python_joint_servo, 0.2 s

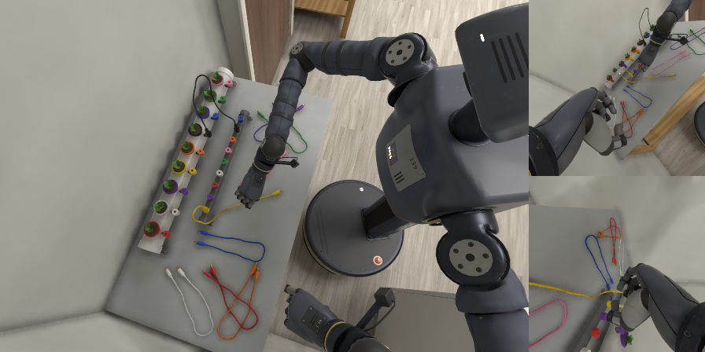R joints 50 40 -79 109 28 -42 -10, 522 -59 146, 56 -10 -82, 18 98 0, 11, tips 17 29 106, 18 65 108, 6 44 74, -10 40 66, -22 39 59. L joints 55 93 -39 134 100 -63 4, 381 282 401, 0 0 -100, -77 64 0, 11, tips 17 -29 106, 17 -66 108, 6 -43 74, -10 -40 66, -22 -39 60. Torso joints 782. Base. Camera 429 223 1106, 2 -33 -94, -99 11 -5
right.servo_j([0.866, 0.702, -1.380, 1.908, 0.490, -0.739, -0.182])
right.gripper.move(0.011)
right.move_thumb(0.017, 0.029, 0.106)
right.move_index(0.018, 0.065, 0.108)
right.move_middle(0.006, 0.044, 0.074)
right.move_ring(-0.010, 0.040, 0.066)
right.move_little(-0.022, 0.039, 0.059)
left.servo_j([0.966, 1.621, -0.688, 2.346, 1.748, -1.102, 0.066])
left.gripper.move(0.011)
left.move_thumb(0.017, -0.029, 0.106)
left.move_index(0.017, -0.066, 0.108)
left.move_middle(0.006, -0.043, 0.074)
left.move_ring(-0.010, -0.040, 0.066)
left.move_little(-0.022, -0.039, 0.060)
torso.move(0.782)
base.move(0.000, 0.000, 0.000)

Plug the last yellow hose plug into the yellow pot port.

right.servo_j([0.960, 0.758, -1.487, 1.899, 0.779, -0.656, -0.312])
right.move_thumb(0.018, 0.028, 0.106)
right.move_index(0.018, 0.066, 0.108)
right.move_ring(-0.010, 0.041, 0.065)
left.servo_j([0.966, 1.620, -0.688, 2.345, 1.748, -1.103, 0.065])
left.move_middle(0.006, -0.043, 0.075)
left.move_little(-0.021, -0.039, 0.060)
